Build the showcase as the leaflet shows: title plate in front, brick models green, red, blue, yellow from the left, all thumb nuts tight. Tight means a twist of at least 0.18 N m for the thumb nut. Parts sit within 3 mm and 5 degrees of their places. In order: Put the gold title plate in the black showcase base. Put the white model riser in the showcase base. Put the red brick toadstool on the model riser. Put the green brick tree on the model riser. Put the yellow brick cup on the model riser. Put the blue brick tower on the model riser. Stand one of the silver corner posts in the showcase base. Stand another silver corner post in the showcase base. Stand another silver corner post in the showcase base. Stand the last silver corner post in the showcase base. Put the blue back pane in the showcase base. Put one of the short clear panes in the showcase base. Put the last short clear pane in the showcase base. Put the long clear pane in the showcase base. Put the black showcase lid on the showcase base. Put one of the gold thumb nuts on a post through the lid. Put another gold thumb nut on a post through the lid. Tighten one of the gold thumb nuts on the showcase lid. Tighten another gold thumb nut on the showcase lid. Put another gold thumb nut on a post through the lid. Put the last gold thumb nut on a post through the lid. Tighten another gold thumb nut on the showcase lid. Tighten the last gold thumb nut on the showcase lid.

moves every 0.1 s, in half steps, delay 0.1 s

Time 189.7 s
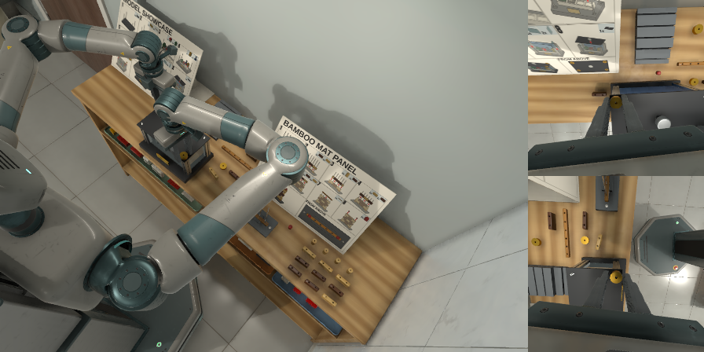C563 R455750391500600500428500431031e529681350 L432750442500600500577500436026e347686446

R500500498500632500500e498486498 L501498496500642500500
R500500498500642500500 L501498496500642500500e502502500
R500500498500642500493 L501498496500642500500
R498498498500642502500 L501498496500642500500
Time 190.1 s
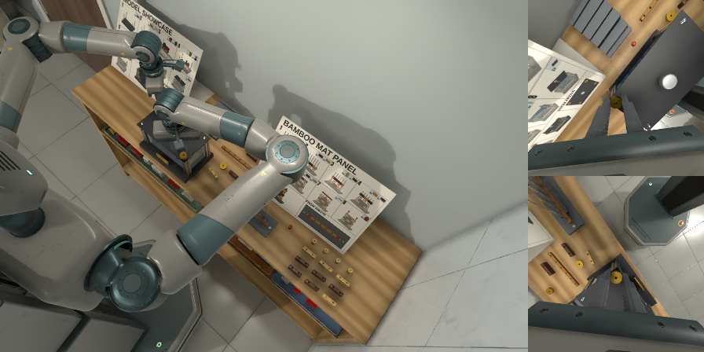C563 R455750391500600500400500500024e529678350 L432750441500600500503500400026e347688446

R497498496500642502500 L501496496500642500500
R497498496500642502500e498484498 L502496498500642500500
R496498499500642502500 L502496498498642500500
R496498499500642502500 L502496498498642500500
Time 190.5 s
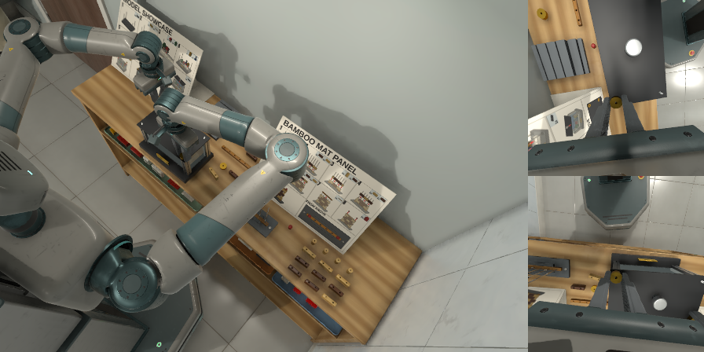C563 R455750391500600500434500575024e529676349 L432750441500600500426500432026e348688446

R496498499502642502500 L502496498498644500500
R496498499502642502500e496482499 L502496498500644498500
R494498499502642502500 L502496498500642498500
R494498501502642502500 L502496498500642498500e502500500
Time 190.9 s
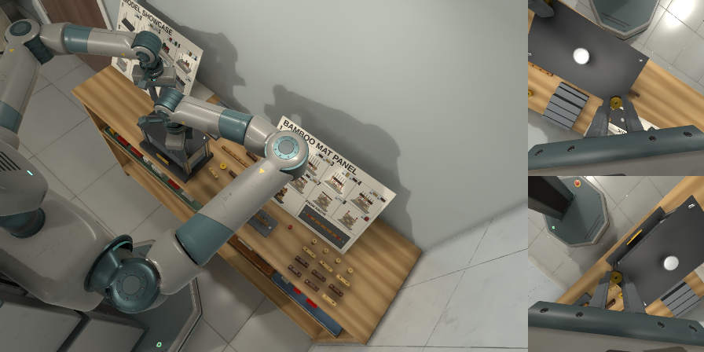C563 R455750390500600500514500599024e528673349 L432750441500600500401500512026e348690446

R494498501502642502500e496480499 L502496498500642498500
R494498501502642502500 L502496498500642498500
R494498503502642502500 L504496497498642498500
R496498503502642500500e494478499 L504496497498632500500
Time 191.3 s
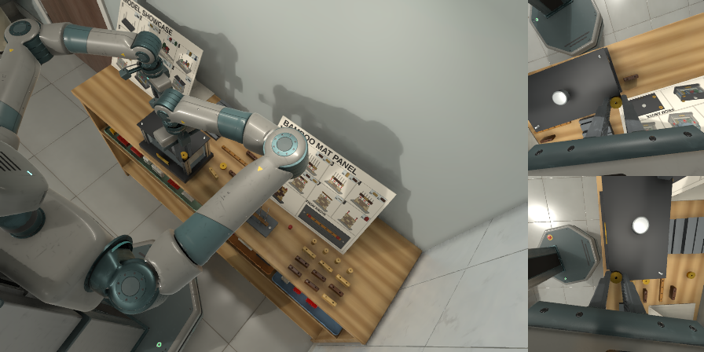C563 R455750390500600499584500555024e527669349 L432750441500600500444500583026e347689446

R496498503502642500500 L504496497500556500500
R496498503502642500500 L504496497500466498514
R497498505502642500500e492474499 L504496497500396498509
R499498504502642500500 L502496498500366498500
